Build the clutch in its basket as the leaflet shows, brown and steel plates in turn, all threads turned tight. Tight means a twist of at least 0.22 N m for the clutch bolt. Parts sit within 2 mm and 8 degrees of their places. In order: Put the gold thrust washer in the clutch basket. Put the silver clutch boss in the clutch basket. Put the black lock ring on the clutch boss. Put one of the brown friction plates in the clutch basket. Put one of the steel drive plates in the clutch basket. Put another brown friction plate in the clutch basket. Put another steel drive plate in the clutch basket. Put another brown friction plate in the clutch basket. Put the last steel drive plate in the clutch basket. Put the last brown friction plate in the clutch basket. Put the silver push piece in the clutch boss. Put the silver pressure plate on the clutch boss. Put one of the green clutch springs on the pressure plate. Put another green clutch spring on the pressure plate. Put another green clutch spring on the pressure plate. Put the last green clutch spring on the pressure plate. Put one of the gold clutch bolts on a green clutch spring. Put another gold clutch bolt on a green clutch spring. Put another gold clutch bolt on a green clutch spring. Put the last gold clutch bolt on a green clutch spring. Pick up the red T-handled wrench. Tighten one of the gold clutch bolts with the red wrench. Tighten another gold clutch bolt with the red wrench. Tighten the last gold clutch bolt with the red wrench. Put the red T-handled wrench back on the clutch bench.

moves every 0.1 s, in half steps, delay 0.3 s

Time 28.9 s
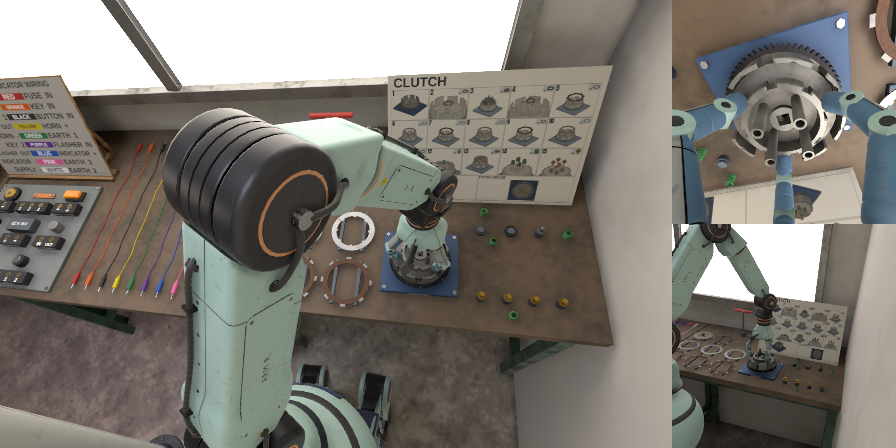C560 R514685332499600499440500580075t500455646i540523646m461523646e475556293

R500498500t500504499i494497499m505497499
R500494500t500499500i501500500m499501500
R500490500t500497500i503501500m498502500
R500490500t500495500i504502500m496502500
R500492500t500495500i504503500m495502500
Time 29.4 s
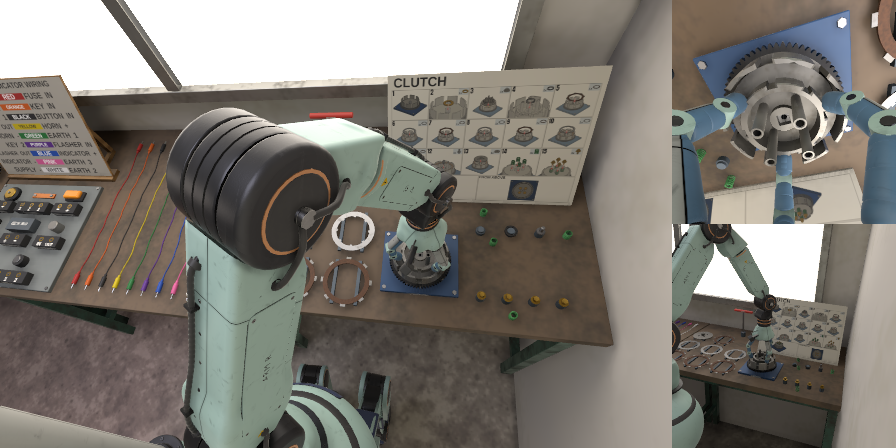C560 R514686332499600499440500580076t500454646i541523646m460523646e475556293

R500494500i502502500m496502500
Rm498501500
R500500500
hold
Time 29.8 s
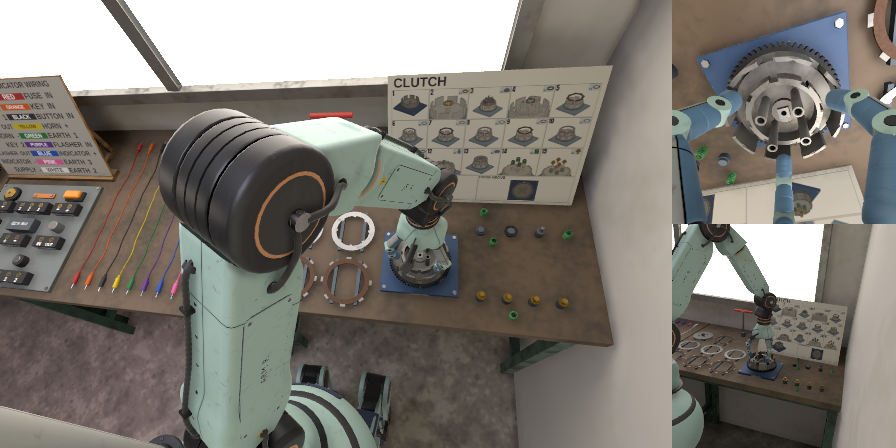C560 R514684332499600499440500580085t500450646i544525647m457525647e474555292

R500498500t500506500i495497500m505497500
R503482501t500512500i489494500m511494500
R511466503500502500500t500512500
R537462509500510500500t500512500i489494500m510494500
R563466515500518500500t500511500i489494500m510494500
R579482518500526500500t500511500i489494500m510494500
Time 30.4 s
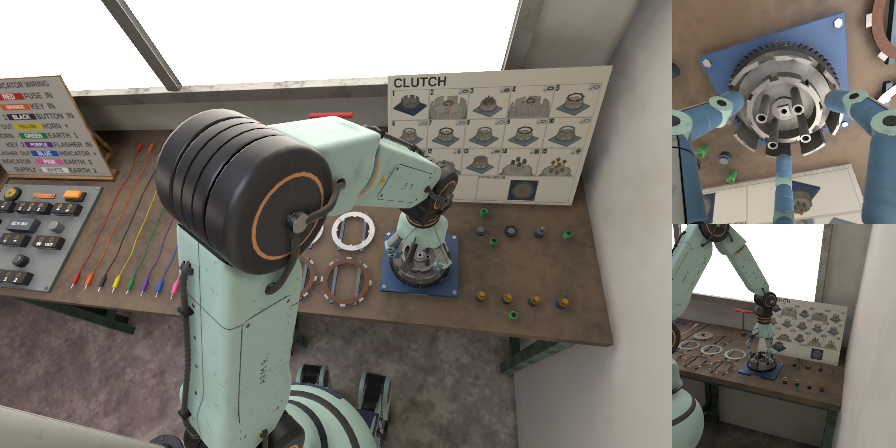C560 R514682333499600499440500580078t500453646i541523647m459524647e474555291

R582496521500530500500t500510500i490495500m510494500
R584506520499532498500t500503499i495497498m505497498
R584510520501534497500t500503500i496498500m503498500
R582516521502534499500t500504499i494496498m506497498
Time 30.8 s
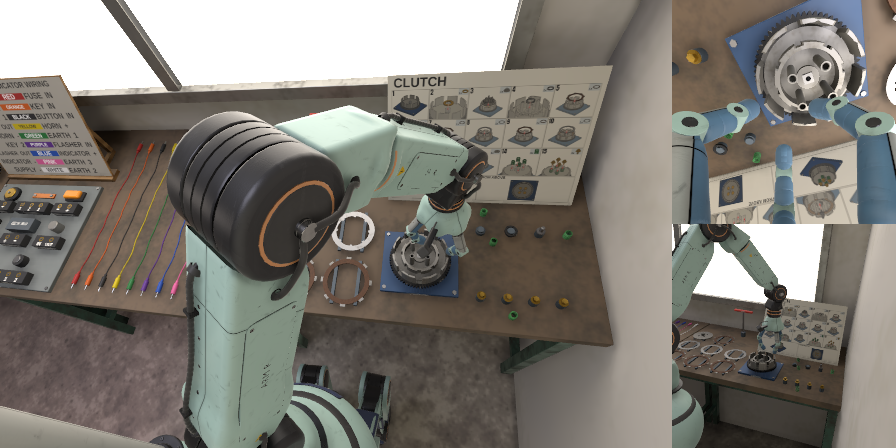C560 R526676335499600499451500587049t500468646i528516647m471517647e477556291

R582522521502534499500t500510497i487493495m513493495
R580528520499534498500t500501500i498499500m502499500
R577532519499532498500t500505499i493496498m507496498
R570540516501528497500t500496502i507504503m494503503
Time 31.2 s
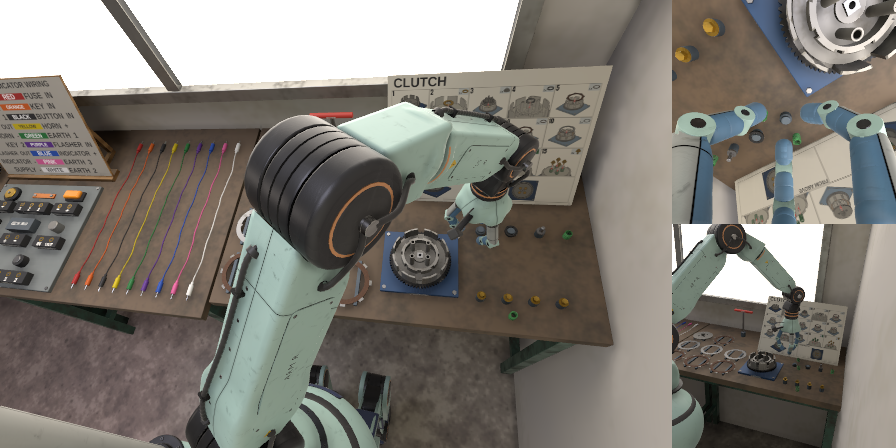C560 R544678340499600499474500597035t500474646i521512646m477513646e489565296

R562546514502524499500
R540542510502514499500t500496502
R522536506m497502501
R506520503
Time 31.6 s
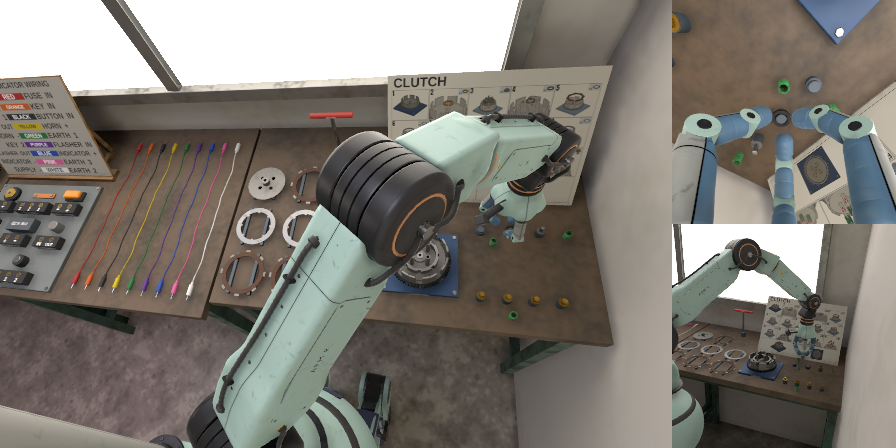C560 R561685344499600499498501600021t500479645i515509644m484509644e501578301

hold
R500500500
hold
R499504498
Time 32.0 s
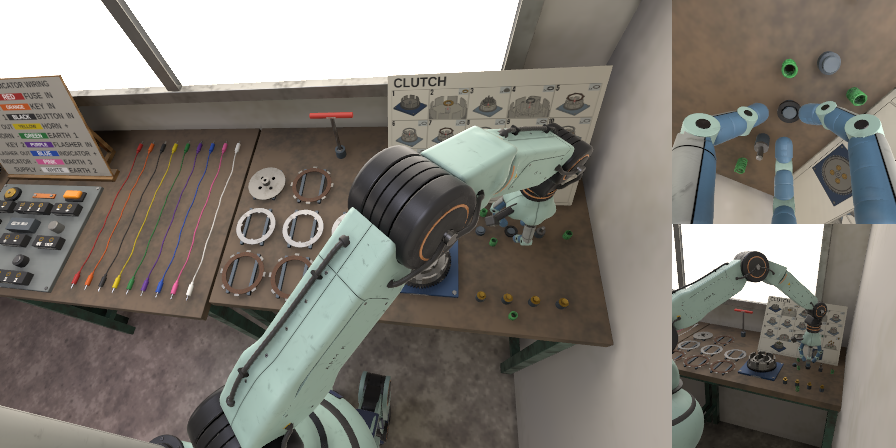C560 R567692345499600499504501600033t500475647i521512646m479512646e506585303

R499516498
R500530500500502500500
R500530500
R500520500
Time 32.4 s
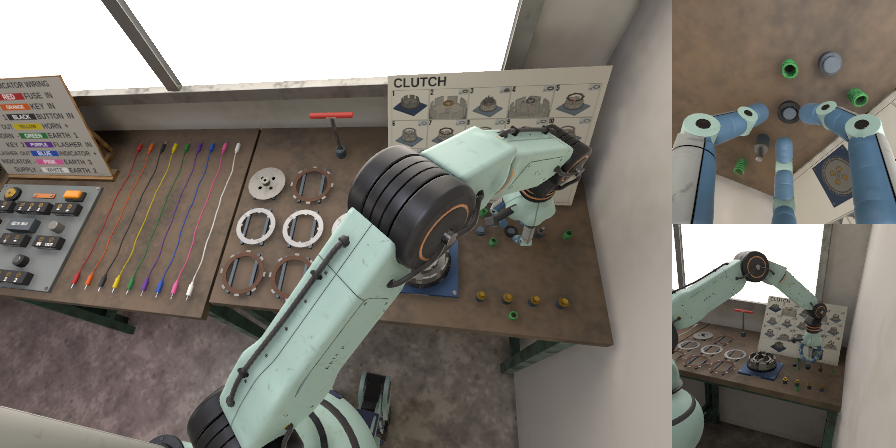C560 R567693345500600499504501600033t500475647i521512646m479512646e506585303

R500510500
hold
hold
Rt500505500i497498501m503498501
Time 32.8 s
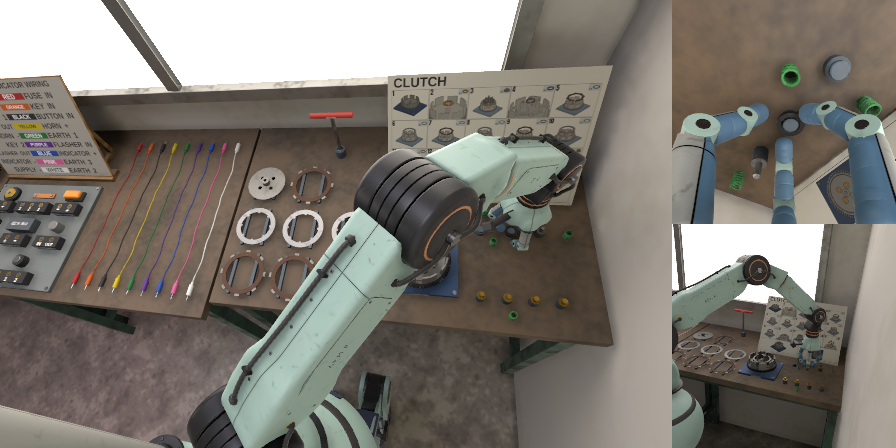C560 R567698345500600499505501600033t500475647i521512646m479512646e507588304

hold
Rt500505500i496498500m504498500
Rt500505500
Rt500505500i499500499m501500499
Rt500505500
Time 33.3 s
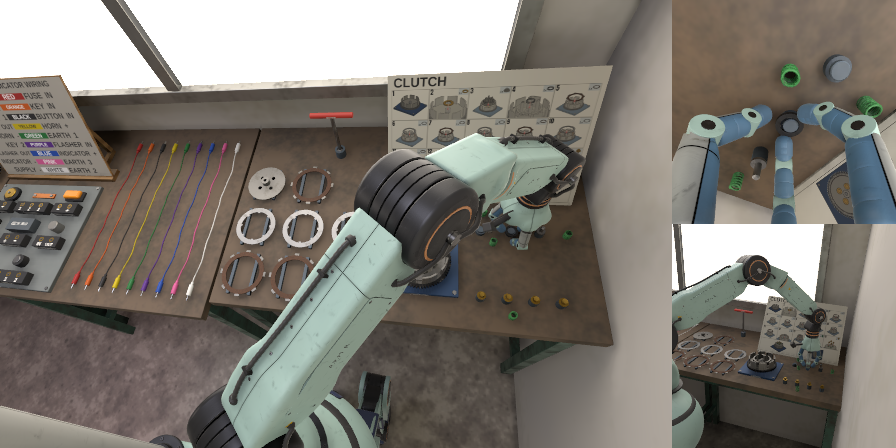C560 R567698345500600499505501600028t500479647i520511647m480511647e507588304

Rt500505500
Rt500505500
Rt500501500
Rt500503498i494496498m506497498
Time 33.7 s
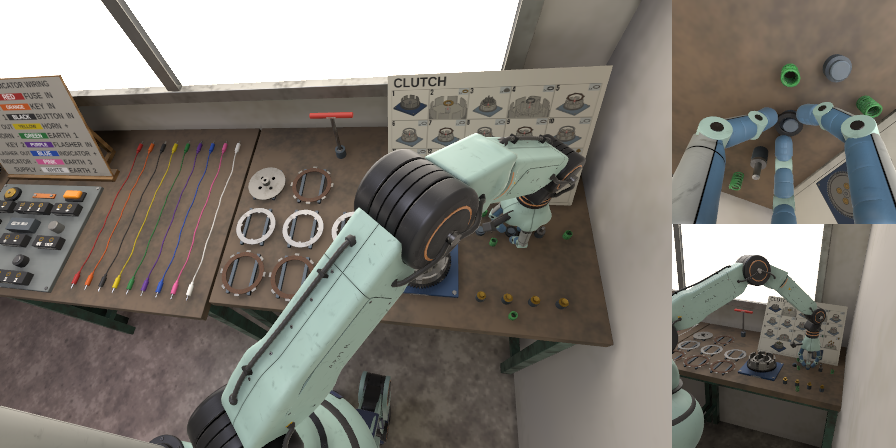C560 R567698345500600499505501600024t500485647i519511647m480511647e507588304

Rt500506496i490494495m510494495
Rt500507496i489493495m511494495
Rt500503498i494497497m506497497
Rt500501499i495498498m505498498
Rt500501500i494498498m506498498
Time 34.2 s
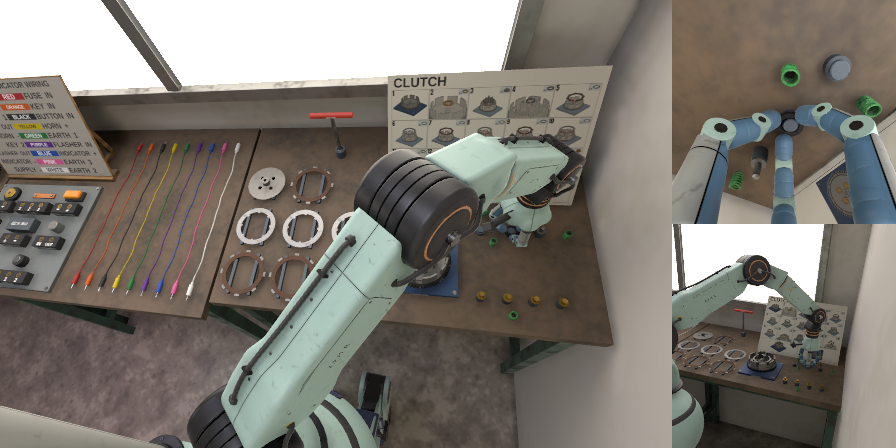C560 R567698345500600499505501600016t500489645i517509645m483509645e507588304

Rt500502499i493497497m508497497
Rt500503499i492497497m509497497
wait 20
R499500498
R499496498
R500488500i491496496
R497480499
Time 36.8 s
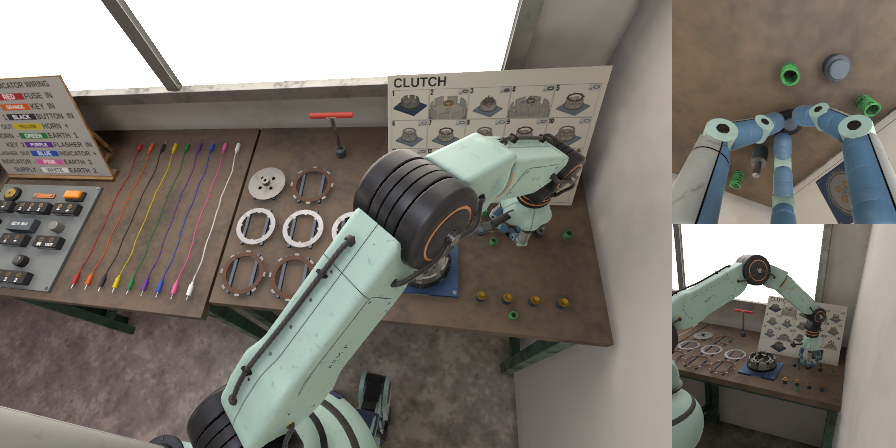C560 R567698345500600500505500600014t500492644i516508645m484508645e507588304

R481476494
R462474489
R441466484500502500500
R425460480500504500500
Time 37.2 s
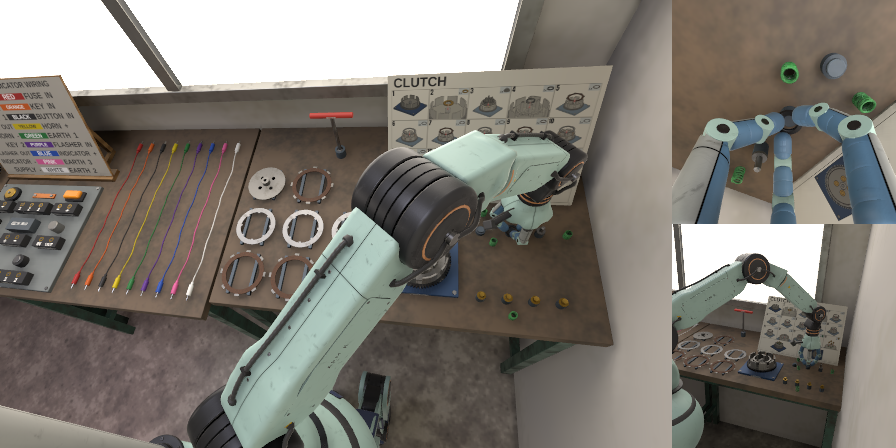C560 R567695345500600499505501600014t500492644i516508645m484508646e506586303

R414456476500506500500
R414456476498506501500
R412458477499506503500
R411462476499506503500
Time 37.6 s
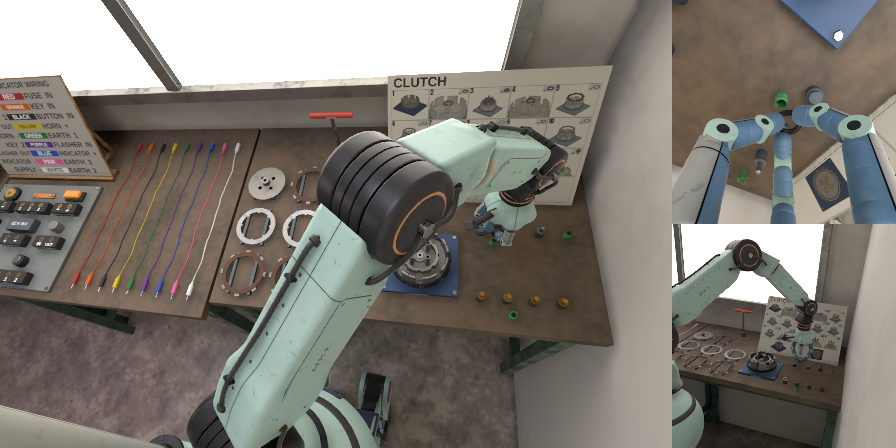C560 R555688342500600500506500600014t500492644i516508645m484508646e497574300

R409466475498506501500
R409470475498506501500
R414480476499504503500
R427494479499504503500
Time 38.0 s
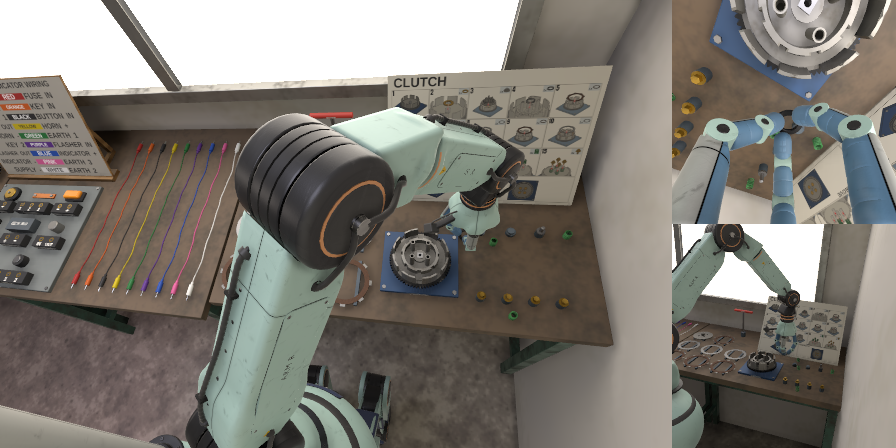C560 R536679337500600500511500599014t500492644i516508645m484508646e484561294

R449510487
R474520494
R490516499
hold
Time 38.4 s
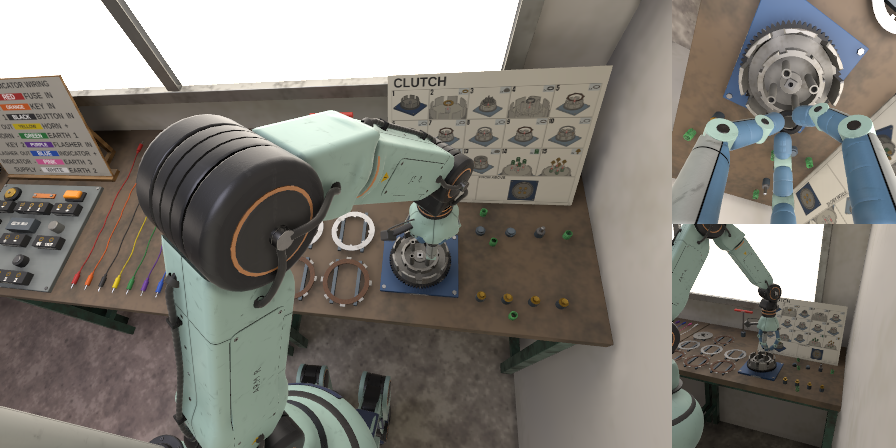C560 R517675331500600500515500599014t500492644i516508645m484508646e472552288

R500500500
hold
hold
R501502502
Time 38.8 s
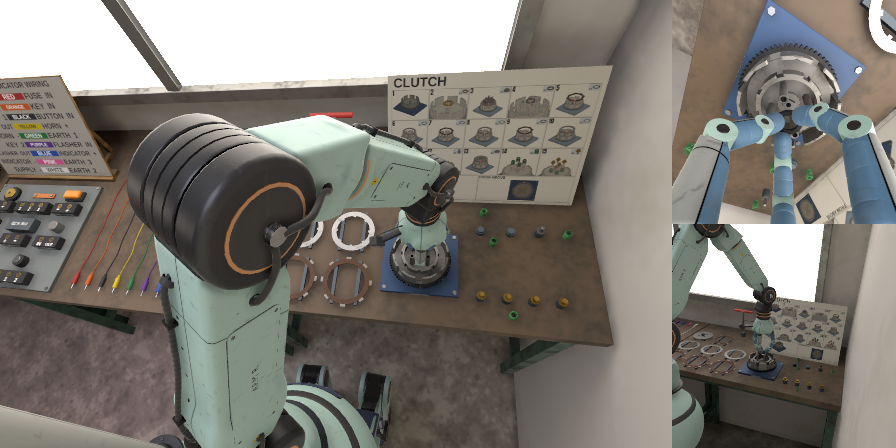C560 R514678331500600499515501599014t500492644i516508645m484508646e471552288

R501506502
R500516500
R500526500
R500534500
R500536500
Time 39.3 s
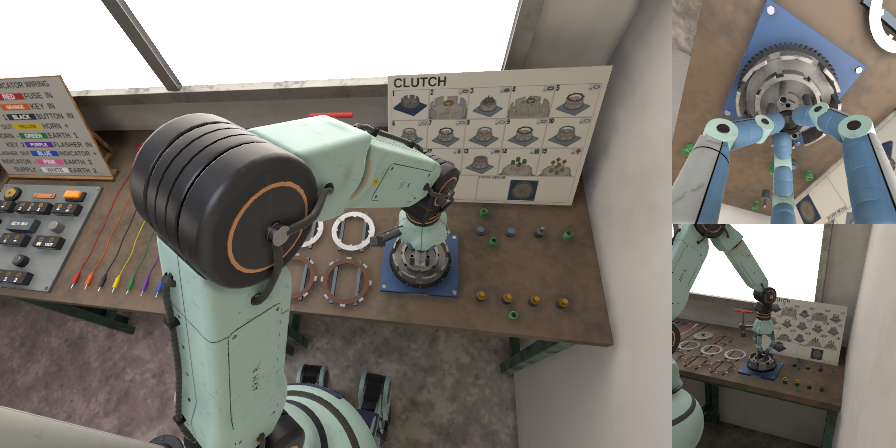C560 R514679331500600499515501599014t500492644i516508645m484508646e472553289

R498532501m508497496
R498522501
R500512500
hold
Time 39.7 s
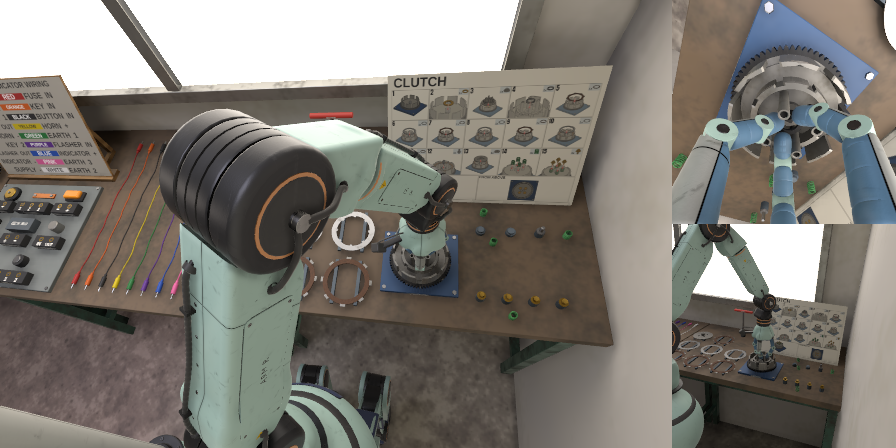C560 R514686331499600499515501599014t500492644i517508645m484508646e474555292

hold
hold
Rt500499499i494498497m506498497
Rt500493501i498501500m501501500
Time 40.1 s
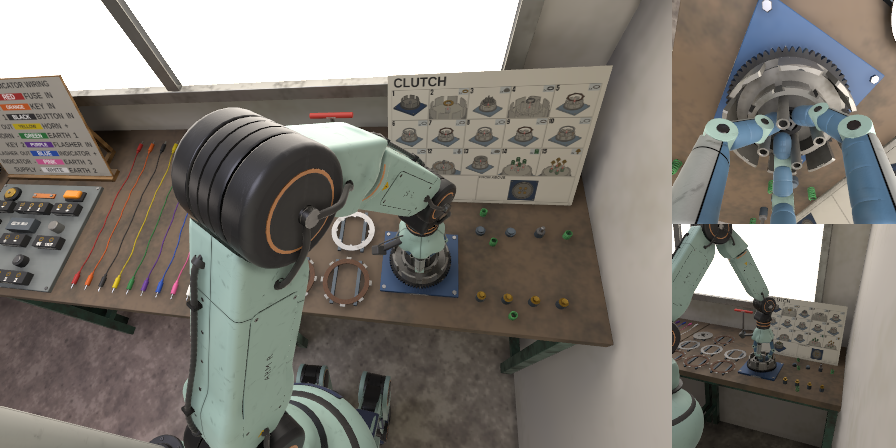C560 R514688331500600499515501599014t500491644i517508645m484507645e476557294

Rt500488502i501503501m498503501
Ri502503502
Ri502503502m498504502
Ri502503501m498503501
Rt500498501
Ri501503500
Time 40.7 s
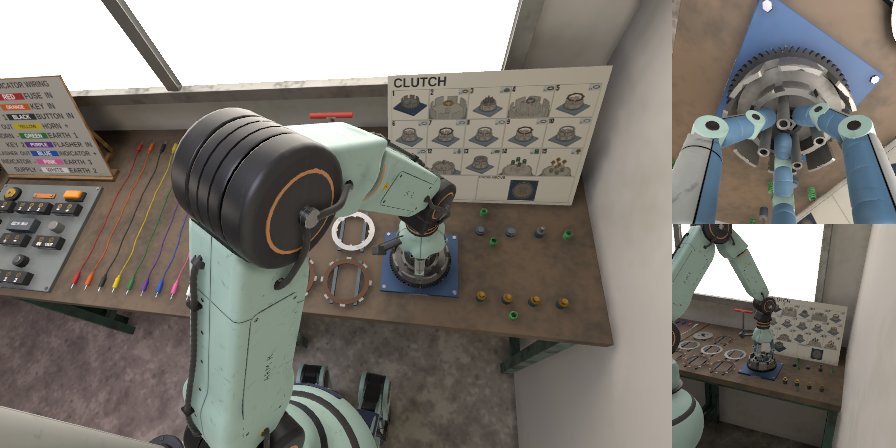C560 R514688331500600499515501599022t500481646i517509646m483509646e476557294

Rt500497501
hold
R500500500t500490501i505506500m494505500
R500494500t500475501i518513500m482513500
R500488500t500459499i531521498m469520498
R499482498t500442496i543528495m457528495
R499480498t500438493i551532492m450531492
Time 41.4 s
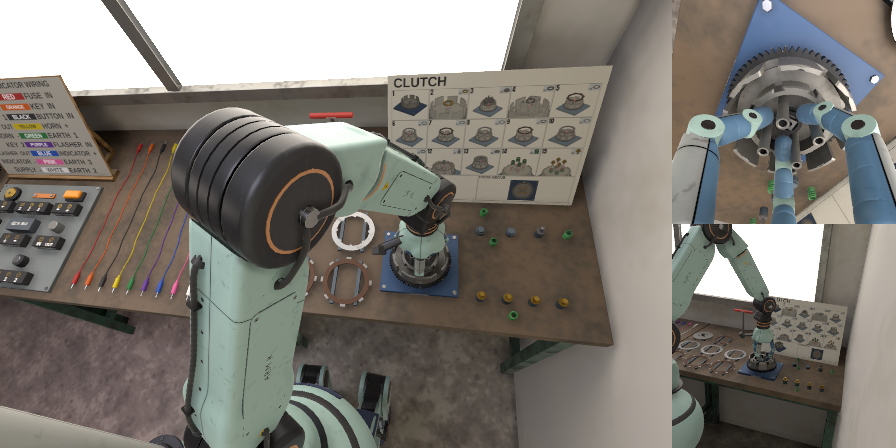C560 R514688331500600499515501599030t500479645i521511646m479511647e476557294

R500478500t500476498i528516496m472516496
R502476504t500504503i521511497m479510497
R501472502t500515506i495495503m505495503
R500468500t500512504i490492505m511493505
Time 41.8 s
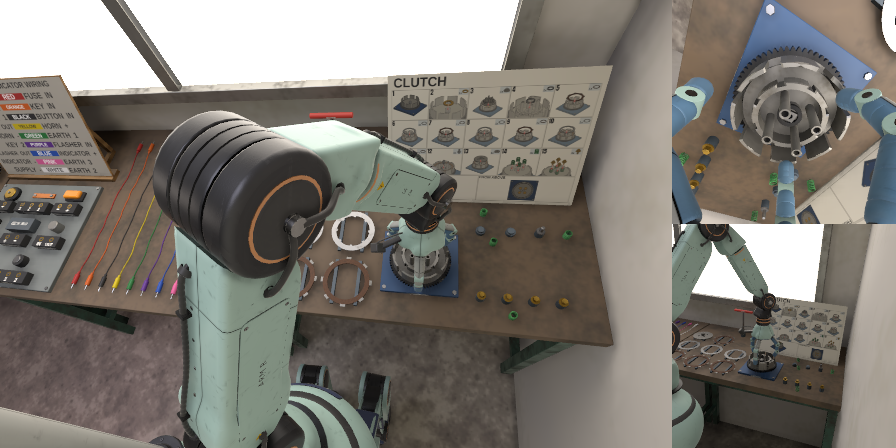C560 R514684330500600499515501599112t500426643i550531645m450531645e474555291

R497466499i490493504m510493504
R495468498i494496502m506496502
R477476496m503498501
R459488493
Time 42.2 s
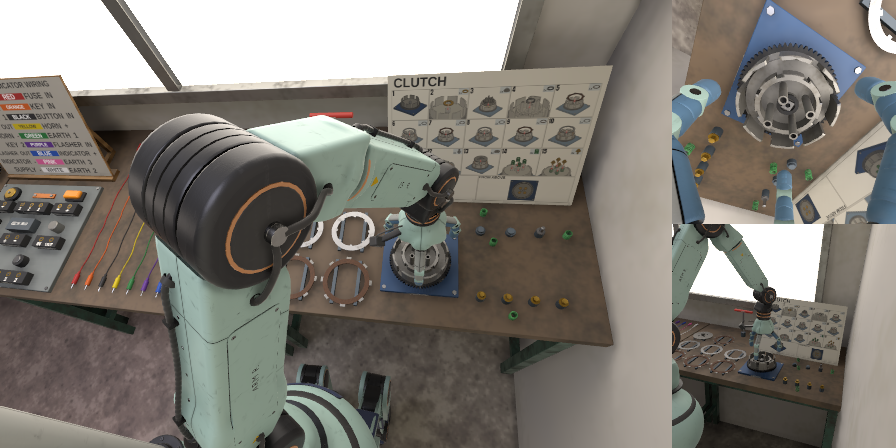C560 R514677331500600499515501599127t500431646i563536645m437537645e471552289

R451498490
R449504489
R449508489
R450510491
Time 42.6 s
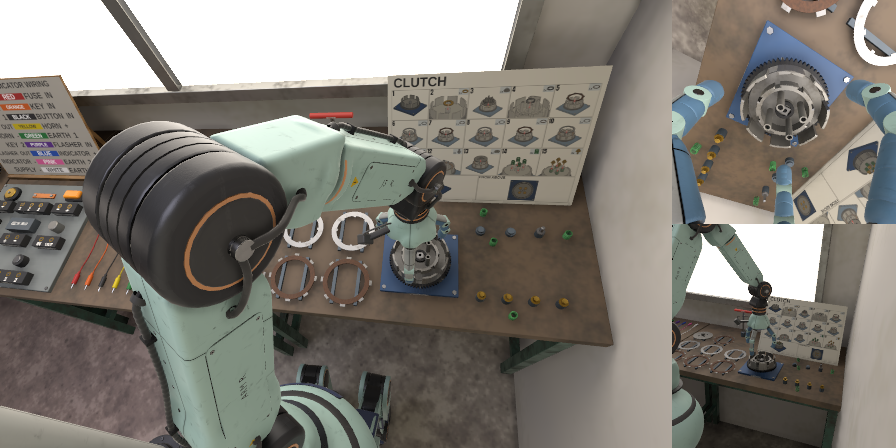C560 R508673330500600499515501599120t500433647i559534646m441534647e467549285

R450514491
R450514491
R450516491
R451518490
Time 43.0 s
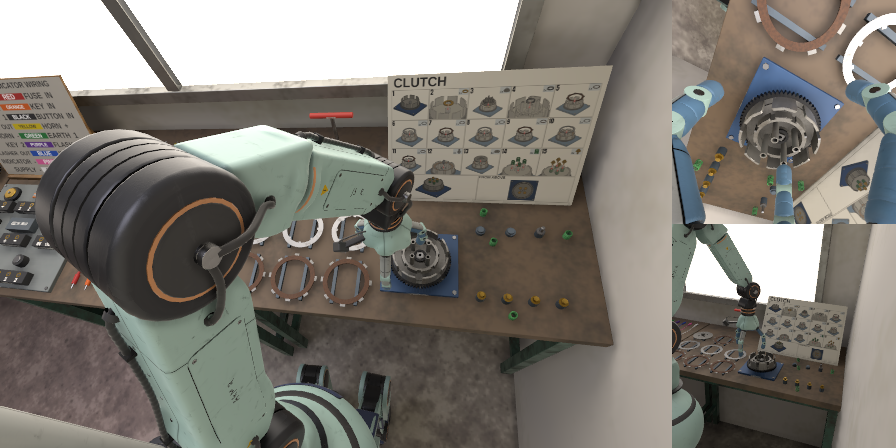C560 R497675328500600499515501599119t500433647i559534646m441534647e462547282

R451520490
R451524490
R454526491
R457528492
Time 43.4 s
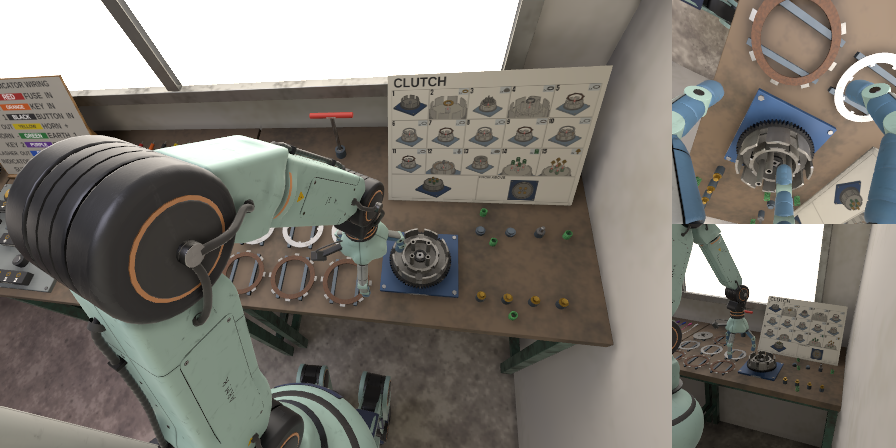C560 R486679326500600499515501599119t500433647i559534646m441534647e459546281

R462530493
R468532495
R475530496
R482528496
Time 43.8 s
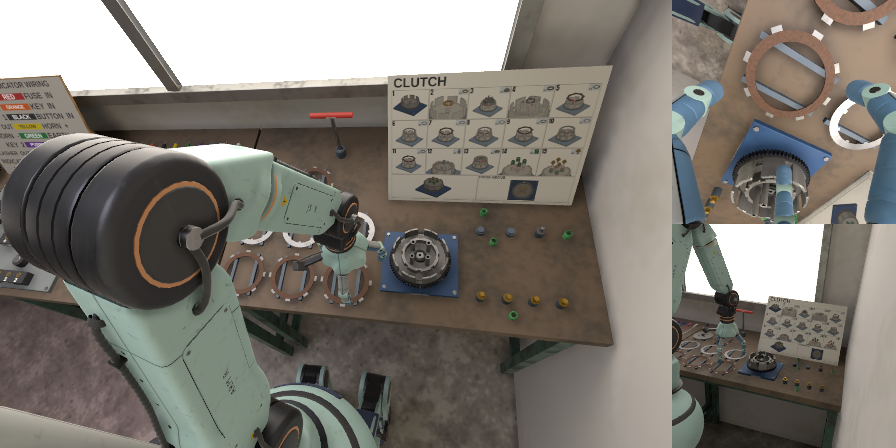C560 R476685324500600499515501599119t500433647i559534646m441534647e457547283

R492522498
R497516499
hold
R500502500
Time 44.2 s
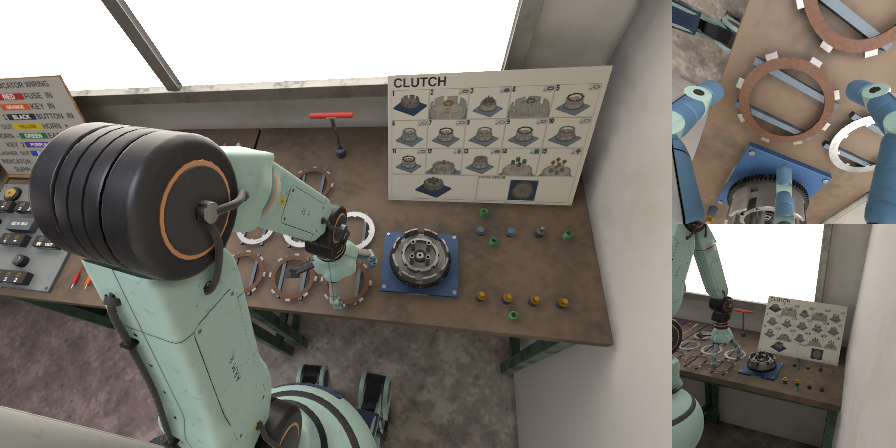C560 R471691323500600499515501599119t500433647i559534646m441534647e457549288

hold
hold
R500516500
R499532498
R499536498
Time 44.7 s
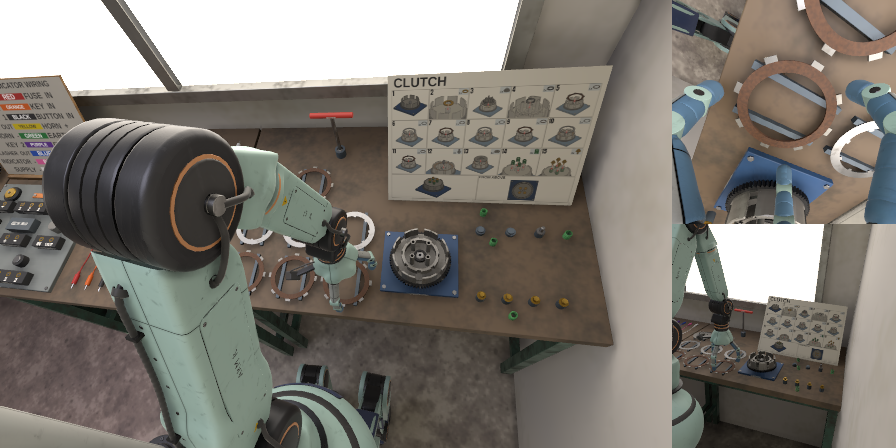C560 R471692323500600499515501599119t500433647i559534646m441534647e458550290

R500530500
R500516500
hold
R500502500
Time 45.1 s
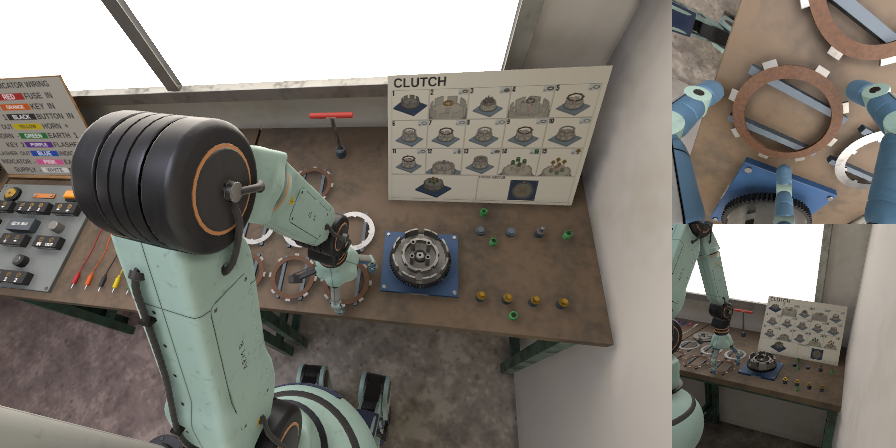C560 R471698323500600499515501599119t500433647i559534646m441534647e460553295

hold
Rt500503499i494496500m505497500
Rt500509499i488493500m510494500
Rt500509500m511494500
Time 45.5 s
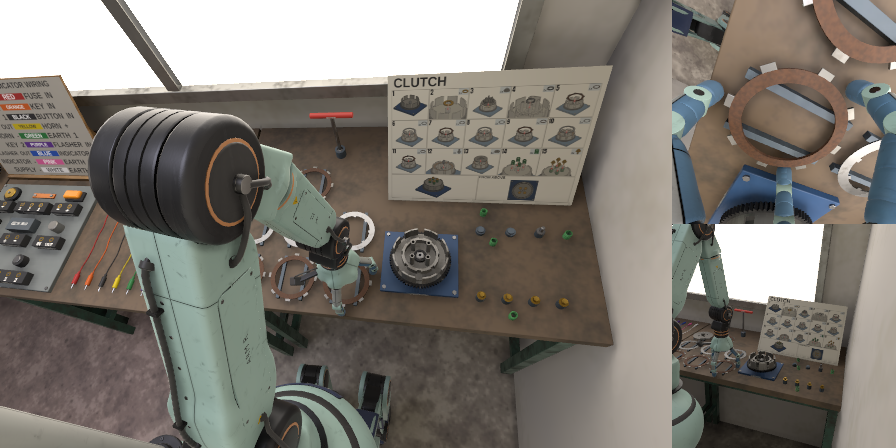C560 R471700323500600499515501599119t500433647i559534646m441534647e460555297

R500500500500500500500t500509500i494497500m505497500
Rt500499501i495497501m505497501
Rt500503501i490494501m509495501
Rt500505501i487492501m512493501
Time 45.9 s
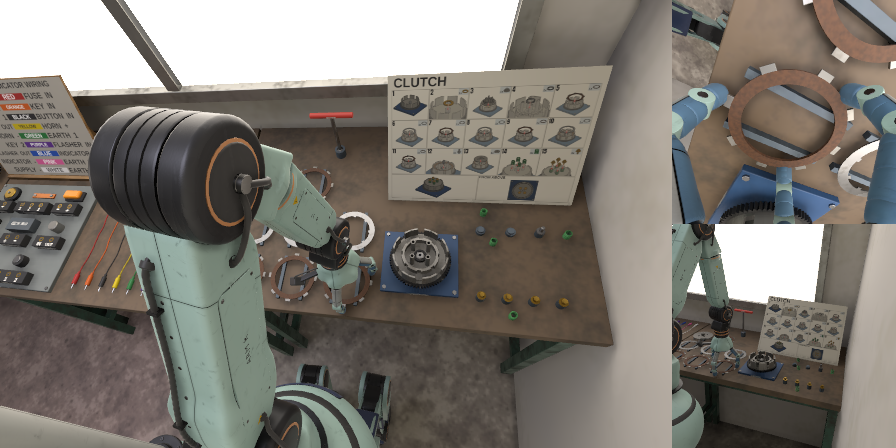C560 R471700323500600499515501599109t500438646i554531646m445531646e460555297

Ri488494501
Rm511495501
Ri489495501
R500502500
hold
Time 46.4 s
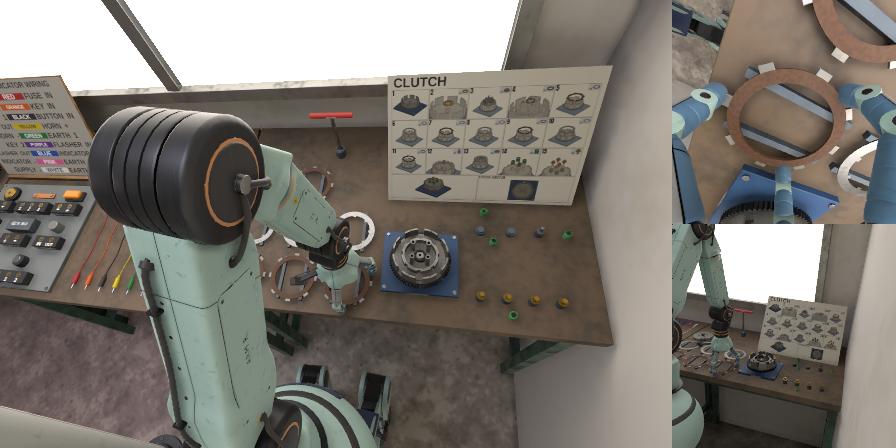C560 R471700323500600499515501599108t500437647i553530646m446530646e460554297

R500498500
R500480500
R503458501
R520438503
R541424507
R561424512
R577434515
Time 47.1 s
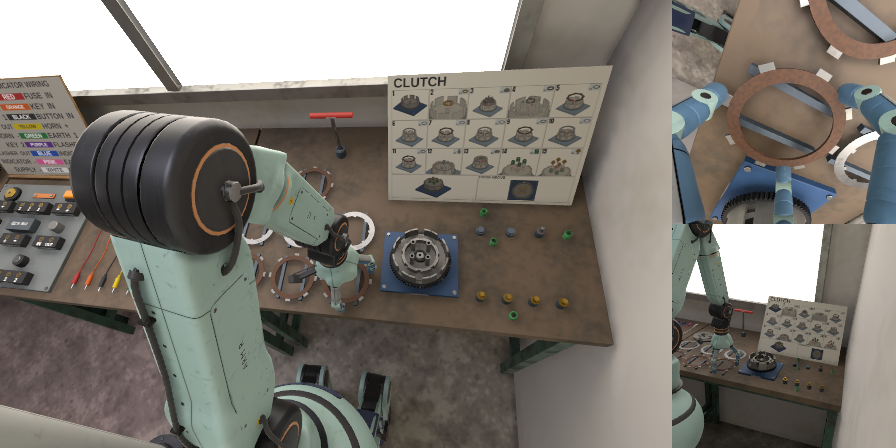C560 R471697323500600499515501599108t500437647i553530647m446530647e459552292

R589446517i490494501m511494501
R596456521
R600472520
R598492521
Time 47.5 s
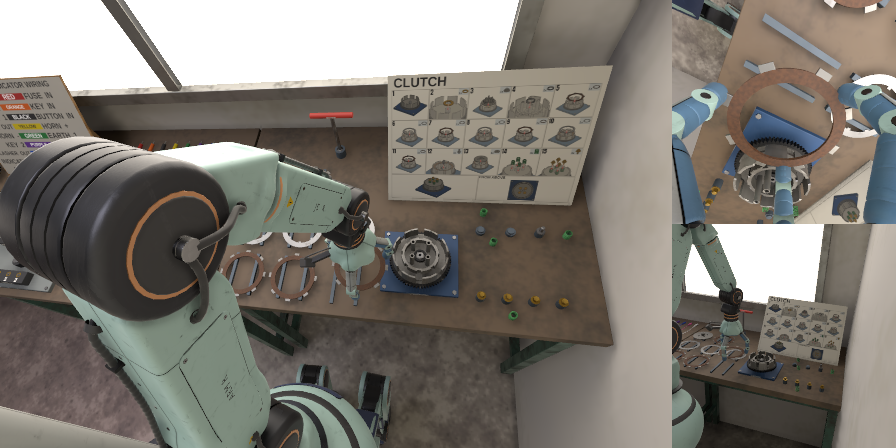C560 R481681325500600500515500599108t500437647i553530647m446530647e458546281

R583524518
R565548515
R539552508
R515540503
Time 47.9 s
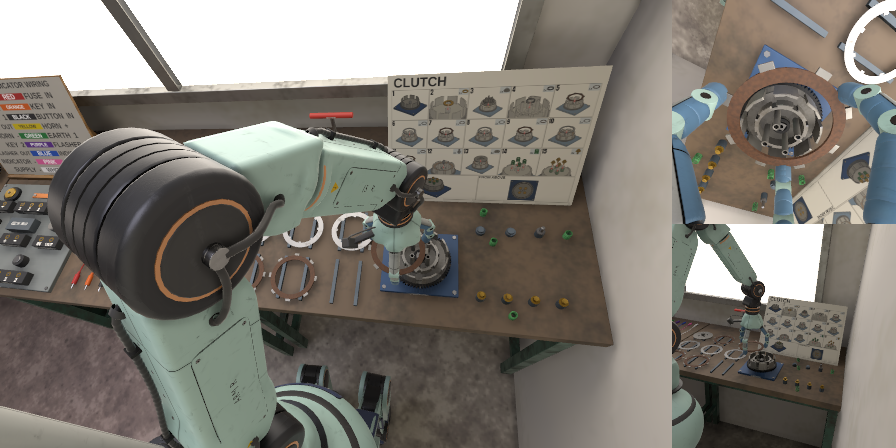C560 R505673329499600500515501599108t500436647i553529647m446530647e465548283

R500522500
hold
hold
hold
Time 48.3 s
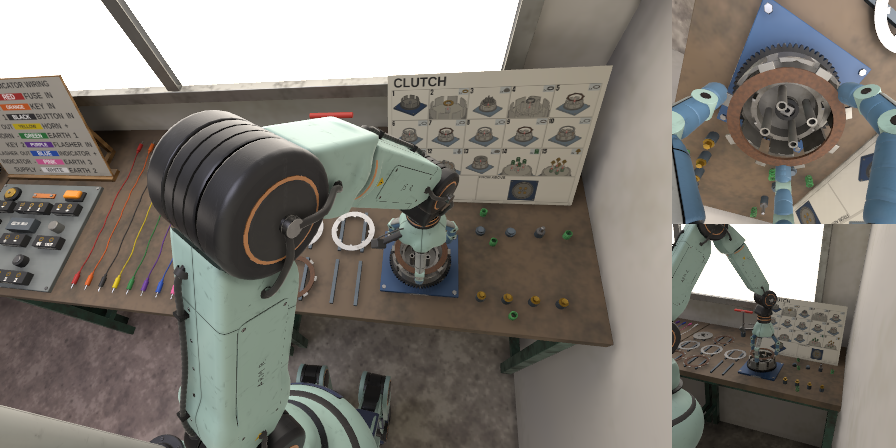C560 R514682331499600499515501599108t500436647i553529647m446530647e474554291

R501502502
R502504504
hold
hold
hold
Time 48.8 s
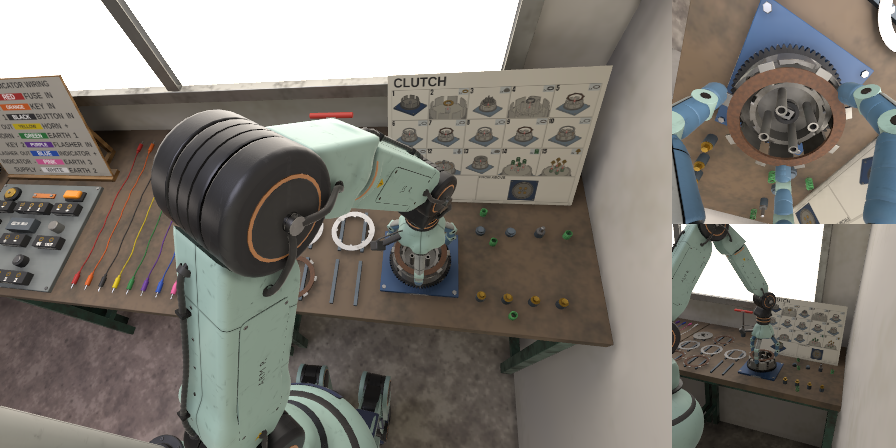C560 R514684331500600499515501599108t500436647i553529647m446530647e474555291

Rt500504500i494497500m505497500
Rt500501500i500499500m500500501
Rt500498500i502501500m498501500
Rt500496500i504502500m497502500
Rt500495500i504502500m497502500
Ri503502500
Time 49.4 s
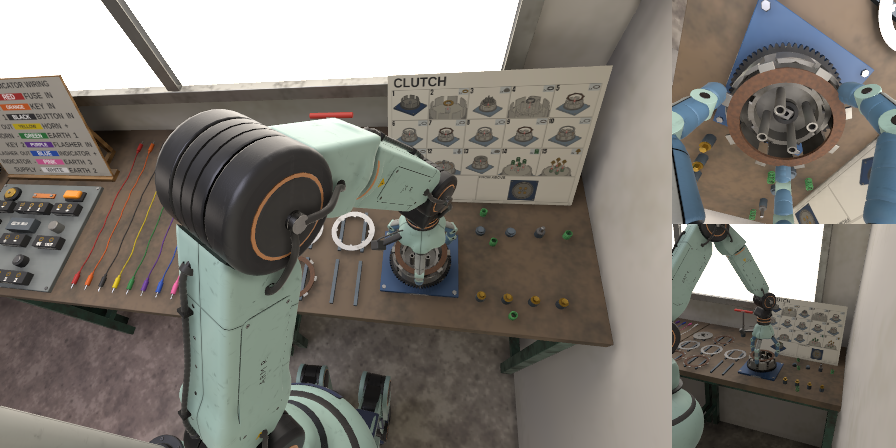C560 R514684332500600499515501599110t500436647i554529647m445531647e474555292

Rt500499500i502502500m498502500
Ri501502500
hold
hold
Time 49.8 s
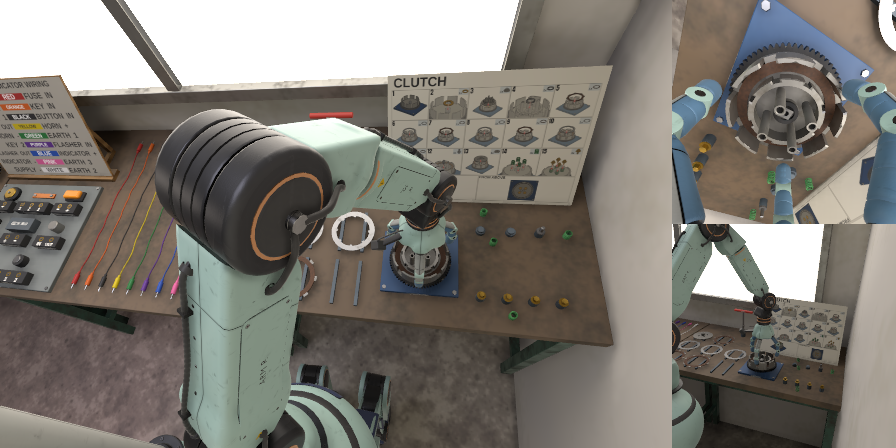C560 R514684332500600499515501599119t500431647i558532647m442533647e474555292

Ri500501500
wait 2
R498480501t500503500i498499500m502499500
R491462505t500507501i493496501m507496501
R462472523t500502500i499499500m501500500
R435492543500502500500t500505501i494497501m506497501
R418510554t500499500i499500500m501500500
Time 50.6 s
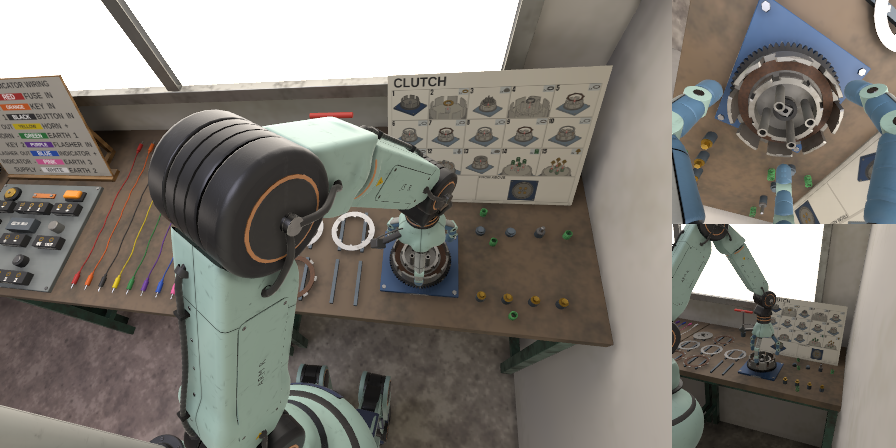C560 R514681332500600500515500599118t500433647i558533647m442533647e473554291

R414520556501502502500t500503500i494497500m506497500
R415528553501502502500t500498499i503502499m497502499
R417532552501502502500
R420536550501502502500
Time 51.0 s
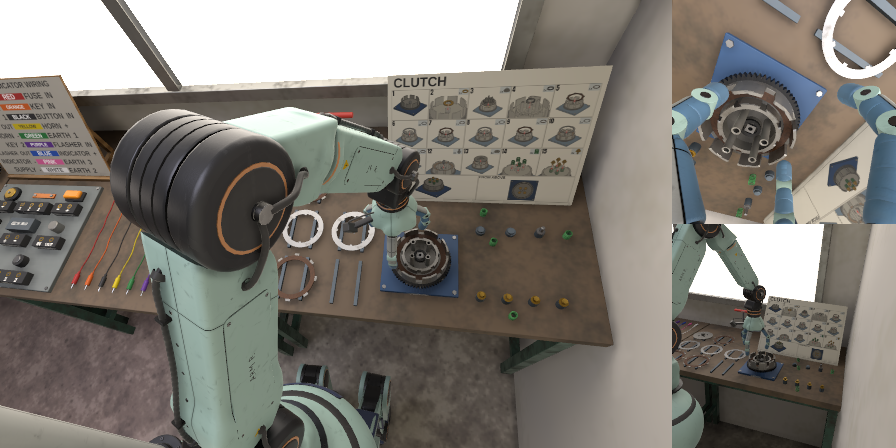C560 R500680341500600499516501599108t500437647i553531648m447531648e467553292

R427540547
R448538533
R468532520
R485518510
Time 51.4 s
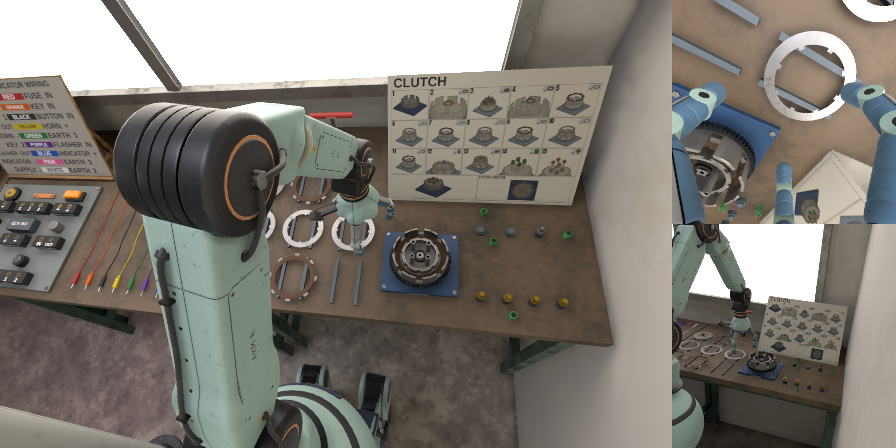C560 R482687352500600499518501598113t500435647i556532647m444532647e463557300

R496506505500502500500
R500500500
hold
R502502499
